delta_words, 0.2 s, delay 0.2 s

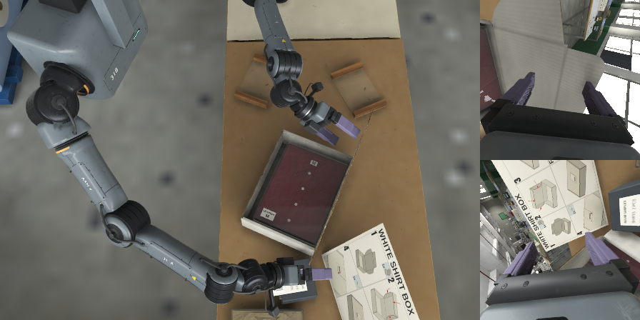R 129 1325 206, 81 57 11, -58 81 10, 94. L 225 1239 575, 78 47 -41, 42 -88 -21, 94. Base. Camera 1603, -5 92 38, 100 5 0

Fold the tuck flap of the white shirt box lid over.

R right 0 L right 13 up 26 away 24 tipnear 1 ccw 3 tipright 4 B500500500
